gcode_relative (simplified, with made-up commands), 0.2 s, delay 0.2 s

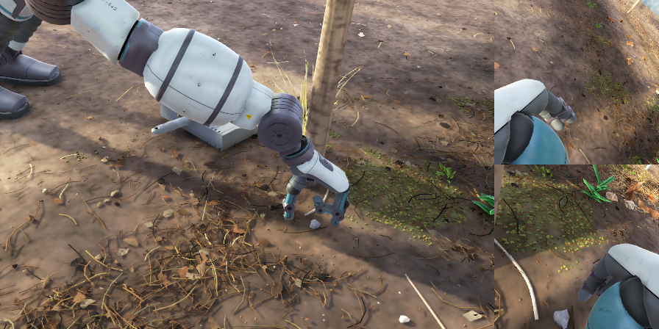R 910 -406 41, -9 -2 -100, 99 14 -10, 52, tips 22 8 153, 22 107 154, 8 54 93. L 761 236 359, 48 -73 -48, -67 -66 34, 119, tips 21 13 152, 30 -130 154, 6 -130 154. Camera 846 -1270 746, -8 82 -57, 99 14 7

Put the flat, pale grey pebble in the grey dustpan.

T1 G91 G1 X1.1 Y0.7 Z-2.6 A0.0 B0.0 C1.1 S29.0
T1 M100 (thumb) 1.1 5.4 -9.6
T1 M100 (index) 2.0 -3.9 -6.0
T2 G91 G1 X0.0 Y-0.1 Z0.0
